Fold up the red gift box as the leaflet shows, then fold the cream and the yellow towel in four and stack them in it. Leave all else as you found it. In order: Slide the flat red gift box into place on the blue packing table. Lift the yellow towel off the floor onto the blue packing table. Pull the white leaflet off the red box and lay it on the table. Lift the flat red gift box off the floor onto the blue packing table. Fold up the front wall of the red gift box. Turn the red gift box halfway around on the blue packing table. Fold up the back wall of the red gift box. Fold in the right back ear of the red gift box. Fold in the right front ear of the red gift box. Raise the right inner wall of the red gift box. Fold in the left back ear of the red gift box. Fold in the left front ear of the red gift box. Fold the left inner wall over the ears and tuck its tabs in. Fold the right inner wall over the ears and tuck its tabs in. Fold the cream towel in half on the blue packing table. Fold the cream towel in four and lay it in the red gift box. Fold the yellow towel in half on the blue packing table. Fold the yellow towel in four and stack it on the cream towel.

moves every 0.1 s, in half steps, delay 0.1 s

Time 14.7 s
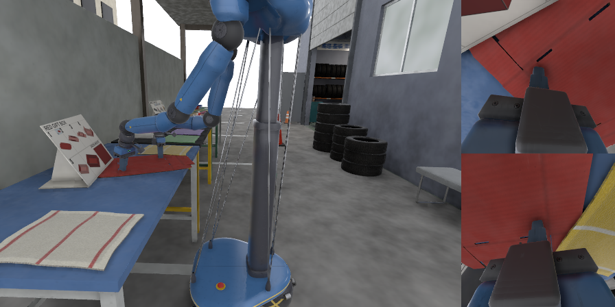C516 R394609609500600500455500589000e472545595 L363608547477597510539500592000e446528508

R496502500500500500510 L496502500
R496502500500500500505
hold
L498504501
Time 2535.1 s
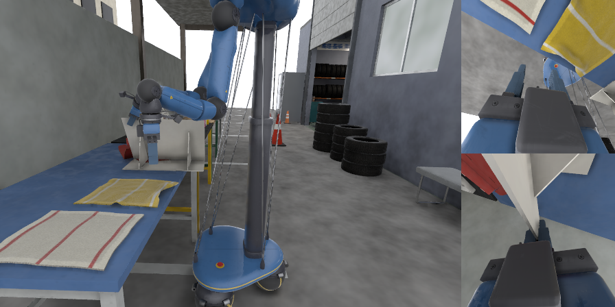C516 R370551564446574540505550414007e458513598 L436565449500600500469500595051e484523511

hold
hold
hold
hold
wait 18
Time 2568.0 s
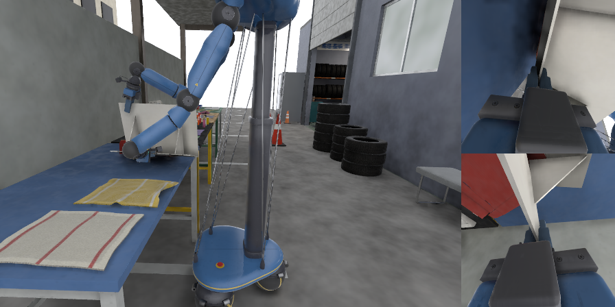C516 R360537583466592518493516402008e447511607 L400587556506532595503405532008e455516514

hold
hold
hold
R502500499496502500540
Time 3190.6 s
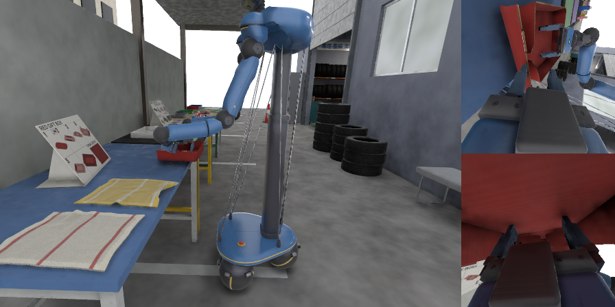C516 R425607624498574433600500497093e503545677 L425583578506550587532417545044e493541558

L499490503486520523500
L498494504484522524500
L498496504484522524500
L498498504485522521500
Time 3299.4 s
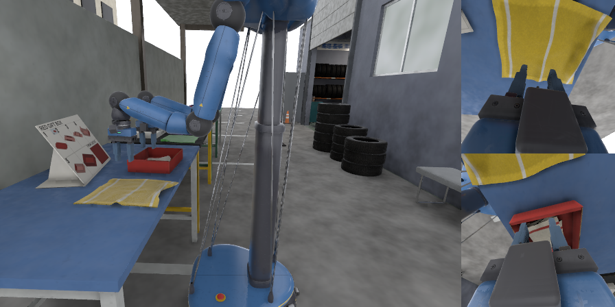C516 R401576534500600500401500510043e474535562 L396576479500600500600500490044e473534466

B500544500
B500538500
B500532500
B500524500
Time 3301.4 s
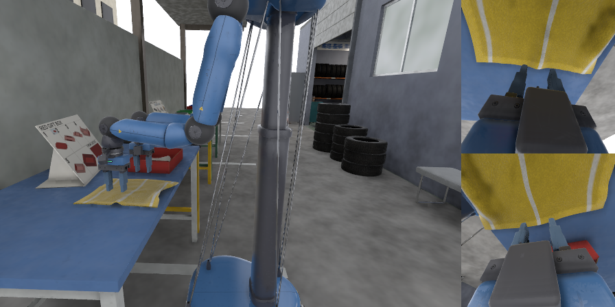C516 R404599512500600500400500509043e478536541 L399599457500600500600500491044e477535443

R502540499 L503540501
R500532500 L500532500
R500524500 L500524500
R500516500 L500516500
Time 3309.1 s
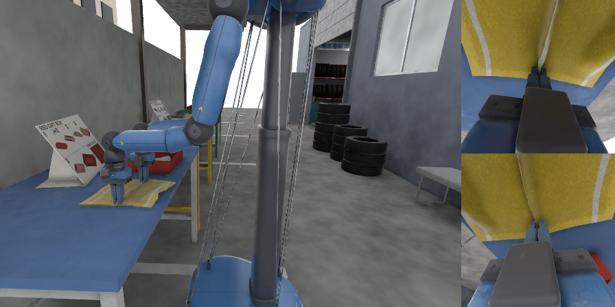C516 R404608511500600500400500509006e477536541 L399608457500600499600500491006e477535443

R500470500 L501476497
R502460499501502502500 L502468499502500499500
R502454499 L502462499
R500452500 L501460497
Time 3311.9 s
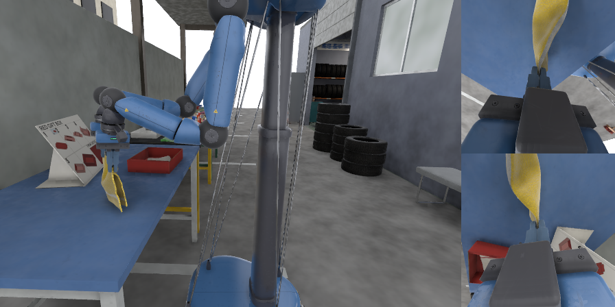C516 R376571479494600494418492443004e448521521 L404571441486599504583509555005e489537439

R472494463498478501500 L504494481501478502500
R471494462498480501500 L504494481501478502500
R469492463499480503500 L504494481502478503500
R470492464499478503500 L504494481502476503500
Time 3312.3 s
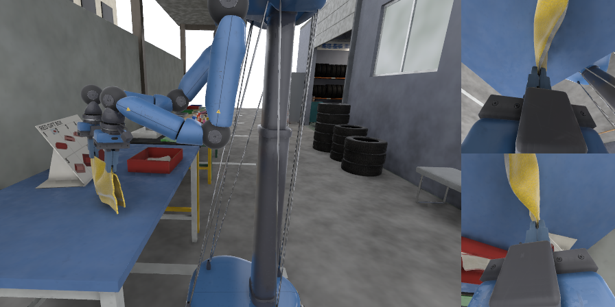C516 R370570471495600493428491431004e440514515 L405570437484599503572510568005e491537439

R472494463499478503500 L505494482501476502500
R471494462501478502500 L505494482501478502500
R472494463501480502500 L504494481501478502500
R475492468498482501500 L504494483501480502500
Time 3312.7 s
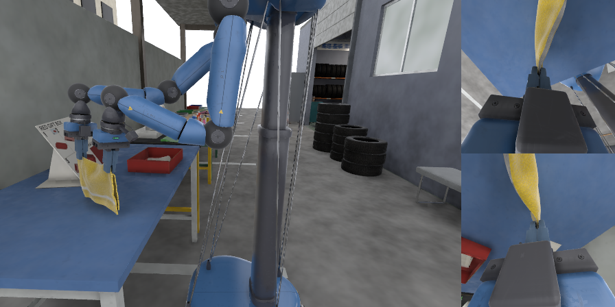C516 R364569464495600492439491421004e435506511 L406569433482598502561510578005e492537439

R479494475498484501500 L503494486501484502500
R484496482499488503500 L502496489501488502500
R490496488501492502500 L503498493501490502500
R496498493 L502498496
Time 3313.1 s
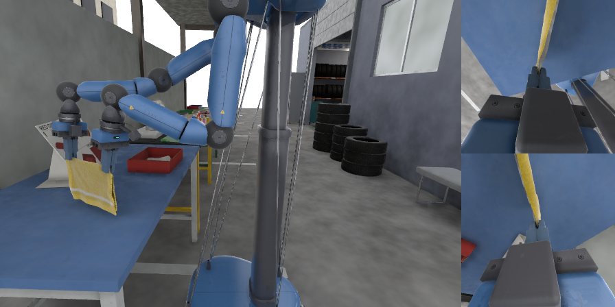C516 R359568458495599491449490415004e429496506 L406568430480598500551510585005e493537439

hold
hold
hold
hold
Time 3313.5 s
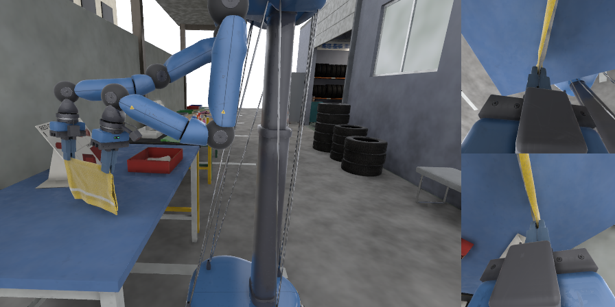C516 R359568457495600492450490414004e427493504 L406568429480598500549510587005e493537439

hold
R500498500
hold
hold
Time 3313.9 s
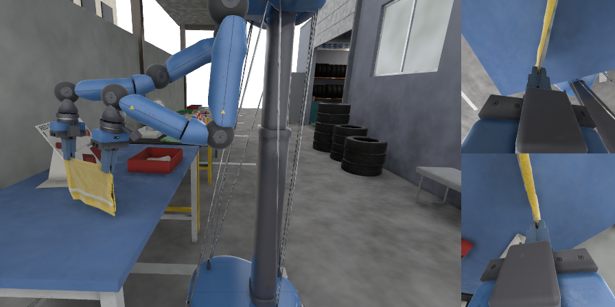C516 R359568457495600492450490414004e427493504 L406568429480598500549510587005e493537439

hold
hold
hold
hold
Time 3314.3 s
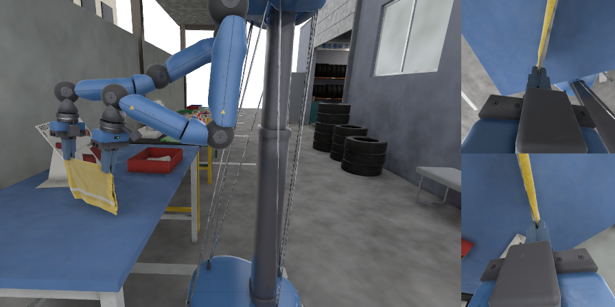C516 R359568457495600492450490414004e427493504 L406568429480598500549510587005e493537439

hold
R500500500
R500504500498496501500 L502504503500498500500
R500510500497494502500 L504508507498496501500
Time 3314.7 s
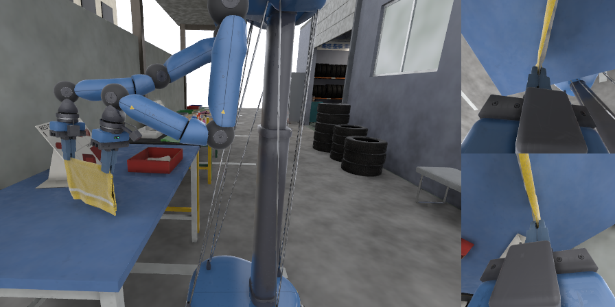C516 R359568457495599491450490414004e427493505 L406568429480598500549510587005e493537439

R501518502497494502500 L506512510496494500500
R501522502497492502500 L509516514496494500500
R504524510495492503500 L509522518497494502500
R508526516495492503500 L509524522495494503500
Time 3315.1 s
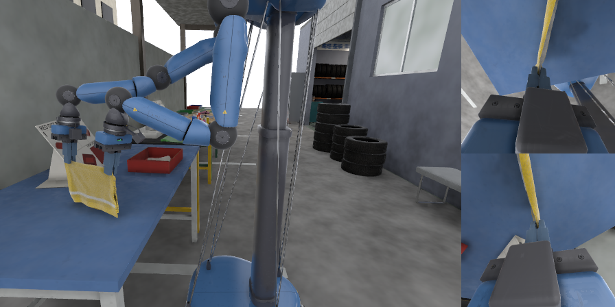C516 R359572457494599488455487412004e428496506 L408571432479598497545513588005e497537439

R512524523494496502500 L513524525496496500500
R513520527494498502500 L514520526496498500500
R513520527495500503500 L514520529494498502500
R512520526495500503500 L514520529493498500500
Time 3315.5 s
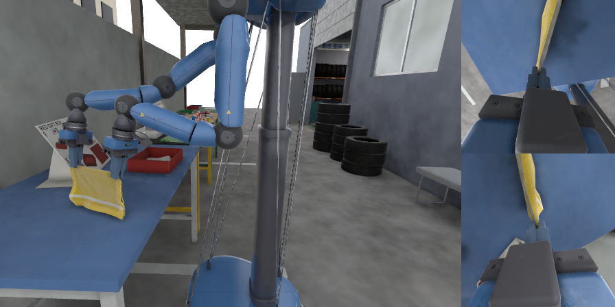C516 R361577462493598484458482411004e434507513 L410576437478597492543516589005e501537439

R512522526495500503500 L513520527493498500500
R512522526493500504500 L513522525493500500500
R511522524493500504500 L513522525493500500500
R511522524492500503500 L513522525493498500500
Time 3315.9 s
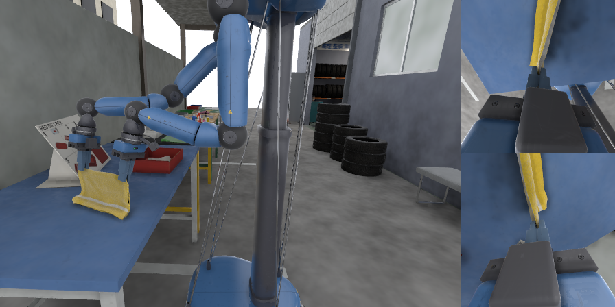C516 R364582468490597480458477412004e440514518 L413581443479597487543521588005e504537438

R512522526492500503500 L513522525493498500500
R512522526493500504500 L512522526493500500500
R512522523495500503500 L512522526491500501500
R512522523495500503500 L513524525491498501500
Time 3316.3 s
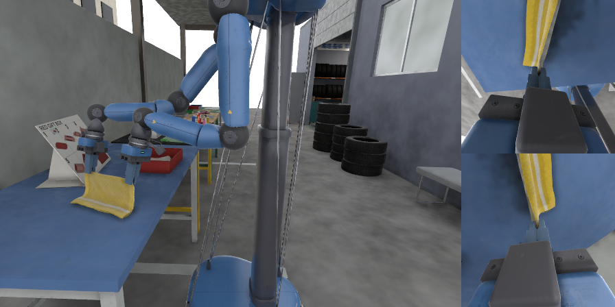C516 R366587473488596475458473413004e444519523 L415586448479596482542526587005e505537437

R511522524493500504500 L513524525493498500500
R511522524492500503500 L513522525493500500500
R511522524492500503500 L512522523491500501500
R511524524493500504500 L512524526491498501500
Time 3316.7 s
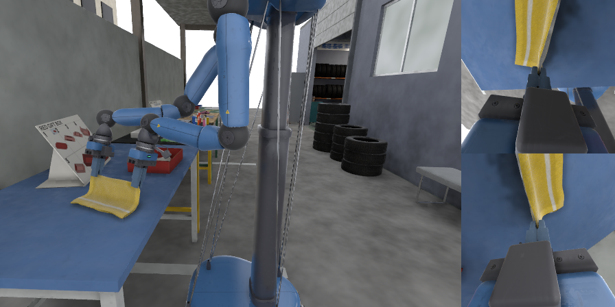C516 R369592478486595471459468415004e449523527 L418591454479595476541532585005e504537436

R511524524493500504500 L512524526491498501500
R511522524493500504500 L512522523493498500500
R512522523493500504500 L512522523493498500500
R512522523493500504500 L513522525493498500500
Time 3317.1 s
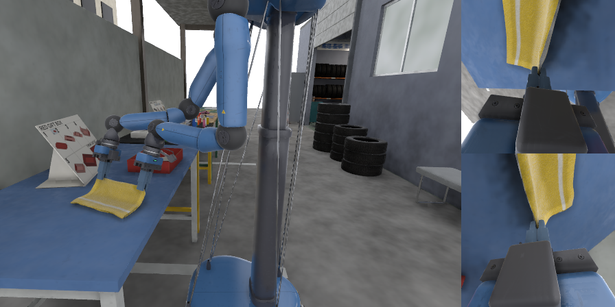C516 R371597483484593466460462416004e454527532 L421596459478593469540537584005e502537437

R512522526492500503500 L513522525491500501500
R512520526492500503500 L512522526491500501500
R512518526492500505500 L513518527491498501500
R513514527492500505500 L515514528490498499500
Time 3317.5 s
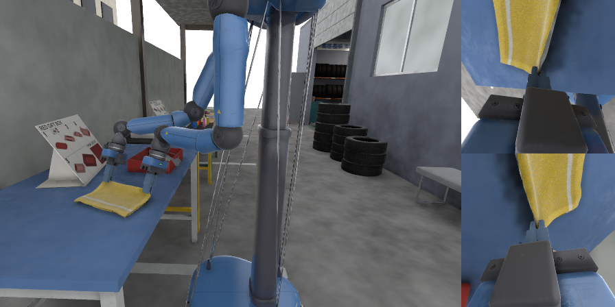C516 R374602489482590461461457419004e458530536 L423602465478590463539543581005e499537438

R512510526493500504500 L513512525490498499500
R510508520493500504500 L511508521493498500500
R507506515495500503500 L508506516496498500500
R505504511497500502500 L506504510496498500500
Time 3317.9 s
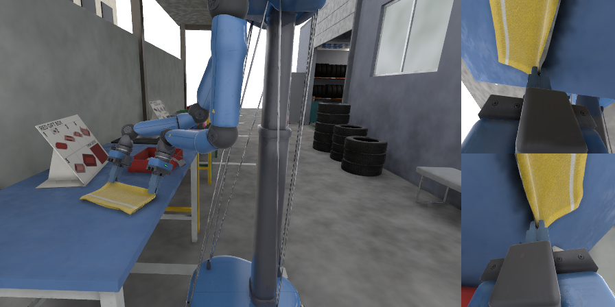C516 R377605495479587456463451421004e464532540 L426604471478587456538549579005e495537442

hold
R501500502
R500500500 L500500500
hold
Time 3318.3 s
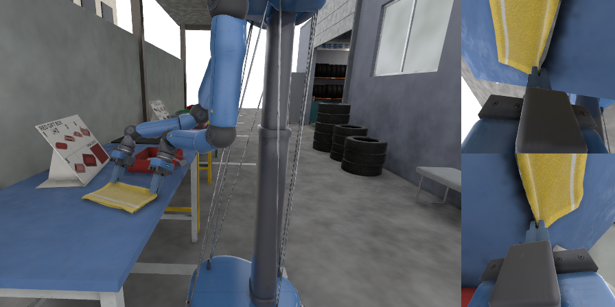C516 R377605496478587455463450422004e465533540 L427605472478587455537550578005e494537443

R500500500500500500517 L500500500500500500517
hold
hold
hold
hold
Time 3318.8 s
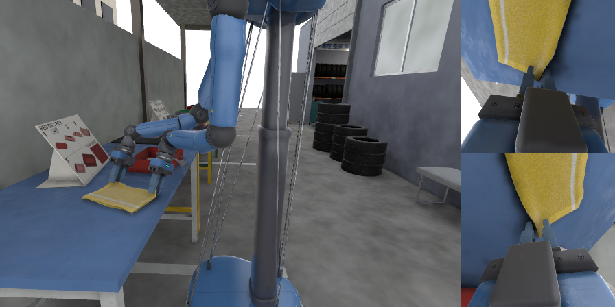C516 R377605496478587455463450422021e464532540 L427605472478587455537550578022e494537443

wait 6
R501498502 L501498502
R502496503 L502496503
R504494507 L504494507
R505492508 L504494510
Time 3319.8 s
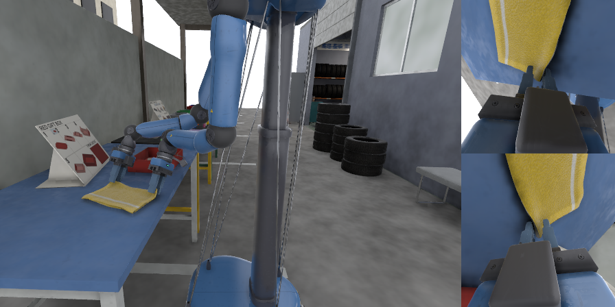C516 R377605496478587455463450422021e465533541 L427605472479587455537550578022e494537443

R505490508501500497500 L504490510
R505488508 L504488510502502499500
R503486508502500499500 L505486508
R505486508504500500500 L504486507503500498500
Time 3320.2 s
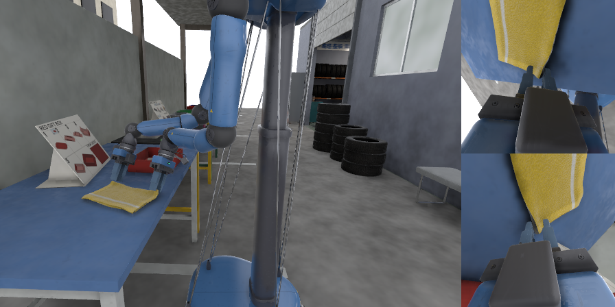C516 R378603498479587455462450422021e466533541 L428603474478587456538549578022e494537443

R503484508506500498500 L504486507505500497500
R504486507505500497500 L503484505505500497500
R502488503503500498500 L503486505503500498500
R502490503503500498500 L500490504503500498500
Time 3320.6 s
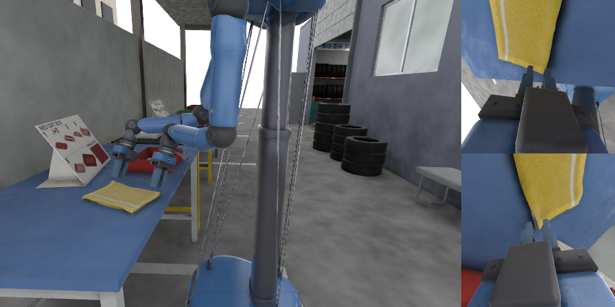C516 R379600500480589458462454420021e467533541 L429599476480589459539546580022e495537442

R502490503503500498500 L502494503
L501494502502498499500
R501498502
hold
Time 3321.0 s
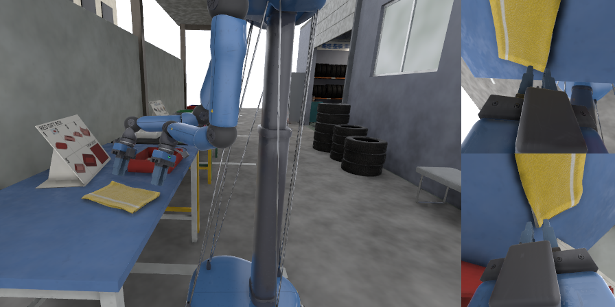C516 R379598500481590460461456419021e468534541 L429598477481590460539544581022e495537442

R500498500
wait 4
L502500499
hold
hold
hold
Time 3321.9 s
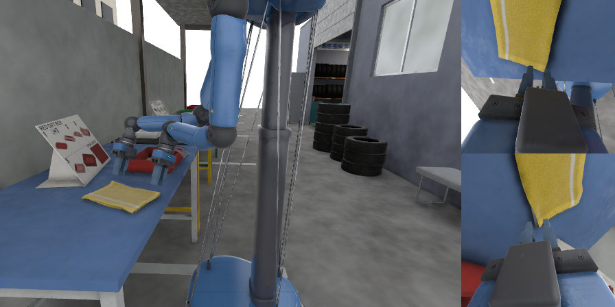C516 R379598500481590460461456419021e468534541 L429598476481590460539544581022e495537442

R503494501503504498538 L497492495503504498538
R503486501507508496500 L493484493506508498500
R506478501510510494500 L490478488511512498500
R508472502512514493500 L487472482513516494500
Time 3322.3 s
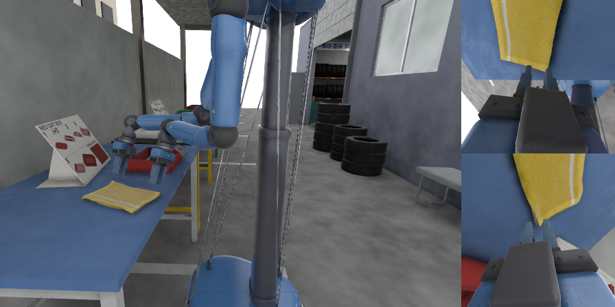C516 R380595501482592465456461419029e468534541 L428595475481592466544540581042e497537440

R512470500512520490500 L481470477515522493500
R515474498511526488500 L473472477515526493500
R516478499509530487500 L471478476513530494500
R518484498507530489500 L468484475510530494500
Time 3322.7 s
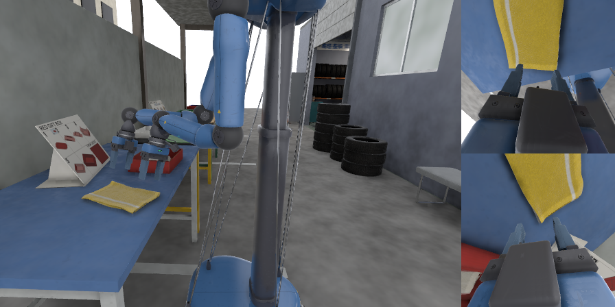C516 R383589500484596476438472427059e468534539 L422589470481596480561528574060e500537438

R518488495505530490500 L466488476508532495500
R520490494504530491500 L467488478508532495500
R520490494504530491500 L467490478508532495500
R519490493504530491500 L467490478508532495500
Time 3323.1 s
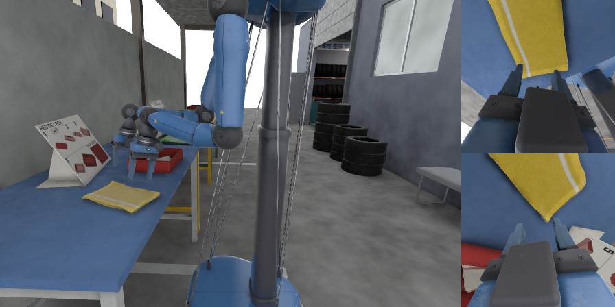C516 R387587499487598483421479442059e470534538 L415586465482598491579520559060e499537439

R518490491504532491500 L470492479507532496500
R517492489502532492500 L469492482506532494500
R516494488500530493500 L471494485506532494500
R516496488500532493500 L472494489504532495500
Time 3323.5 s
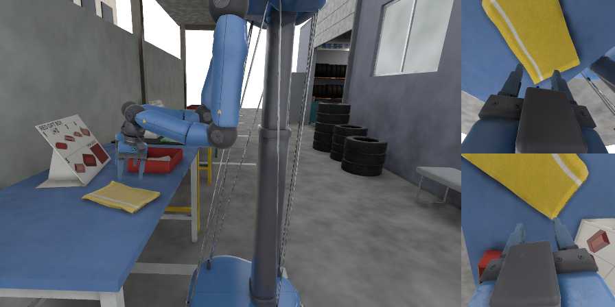C516 R391585497489599487408485463059e470534537 L408585460485599501591513538060e494537440

R516496485500532493500 L473496491502534496500
R515496483498532494500 L472496494501534494500
R514496481498532494500 L475498494503532493500
R516498480498532494500 L473496495501532494500
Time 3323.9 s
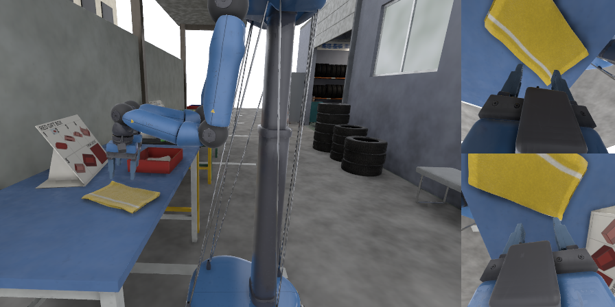C516 R395584493491599489401490487059e471534536 L402584459490599506599509514060e486537441

R513498480497532495500 L473498495501532494500
R514498481497530495500 L473498495502532496500
R514498481498530494500 L475498494502532496500
R515498479498532494500 L476496496501534494500
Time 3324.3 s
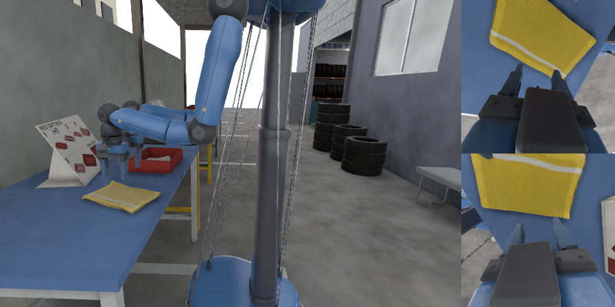C516 R398584489493599490401494511059e471534535 L396584458496599509599505489060e477535442

R513498480497532495500 L475496494501534494500
R514498481497532495500 L475498494501532494500
R514498484497528495500 L478498495501528494500
R510498486500522496500 L482498497502522496500
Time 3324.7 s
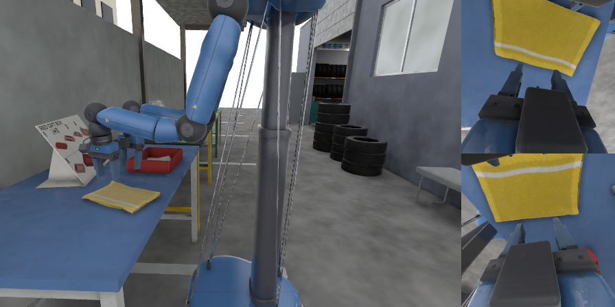C516 R401583485494599489406498535059e471534534 L391583457503599511594501465060e468532442

R508498490501516497500 L487498499502516499500
R505498492499512498500 L492498498500512500500
L496500498499506498500
R502500499
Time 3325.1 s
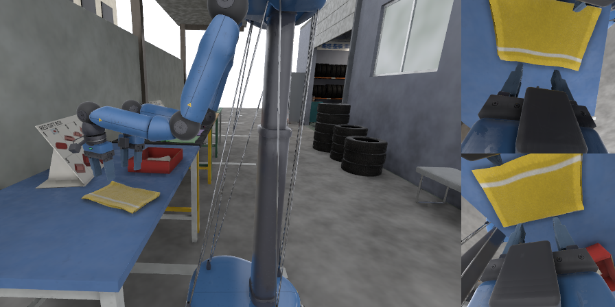C516 R402583483495599489410500543059e471534533 L389583456505599511590500456060e465531442

L500498500500500500500
hold
R500500500 L500500500
R500506500 L502506499
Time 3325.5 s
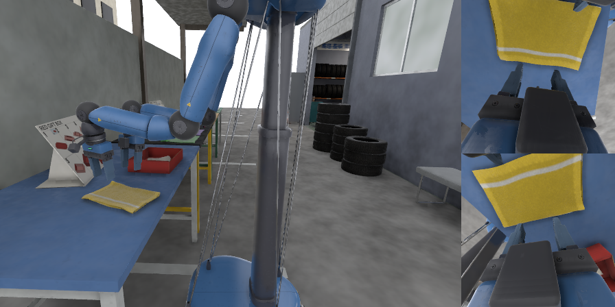C516 R402583483495599489410500543059e471534533 L389583456505599511590500456060e465531442

R500512500 L503512501500498500500
R500518500500498500500 L504520502
R500526500498496501500 L504526502502498499500
R499532498498496501500 L506532501502496499500
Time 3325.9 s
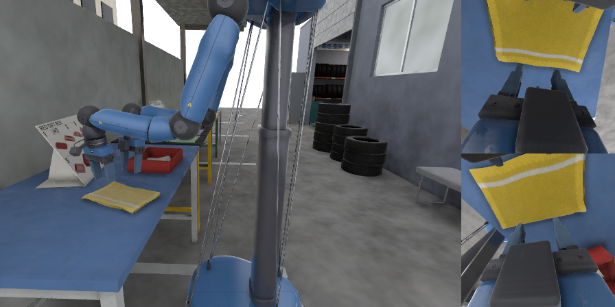C516 R402587483495599489409500542059e471534533 L389587457505599511590500457060e465531442

R499538498498496501500 L506538501503494501500
R501540497498496501500 L506540501
R501540497497496499500 L506540501500496500500
R499540498 L506540501500496500500
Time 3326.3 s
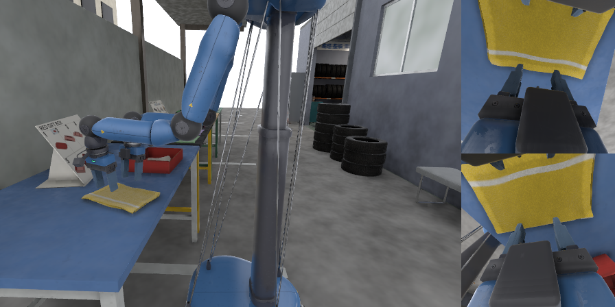C516 R402596483495599487408500539059e472534533 L390596457505599513592500461060e467532442

R498540501500498500500 L504540502
R500534500 L501534502
R502526499 L500528500
R502520499 L500520500
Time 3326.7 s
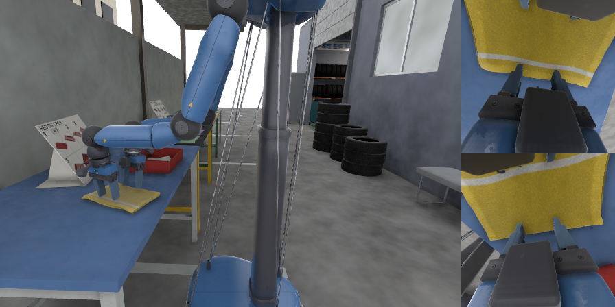C516 R401604483495599487408501538059e471533533 L391604457505599513592500461060e466532442

R500514500 L502514499
R500506500
R500502500 L500502500
hold
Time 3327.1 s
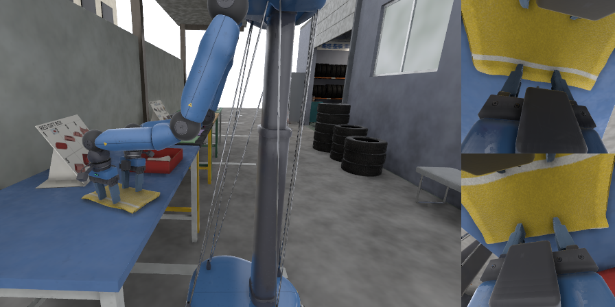C516 R401606482495599487408500538059e470533532 L391606457505599513592500461060e466532442

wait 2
R500500500 L501502502
R500502500
R500504500 L500502500
L500502500
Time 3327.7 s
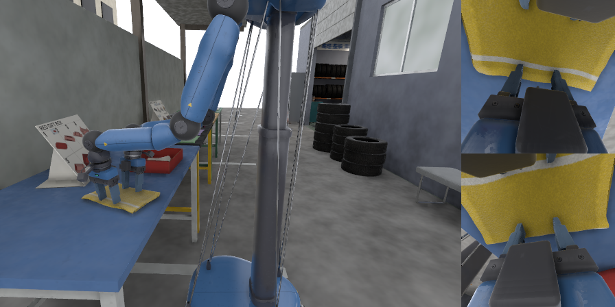C516 R401607482495599487408500538059e470533532 L391607457505599513592500461060e466531442

L500502500
R500500500 L501502502
R500502500 L500504500
hold
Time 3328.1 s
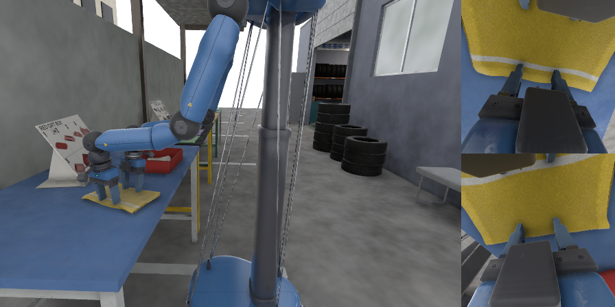C516 R401607482495599487408500538059e470533532 L391607457505599513592500461060e465531442

R500502500
hold
hold
R500500500500500500497 L500502500502498499497
R500502500
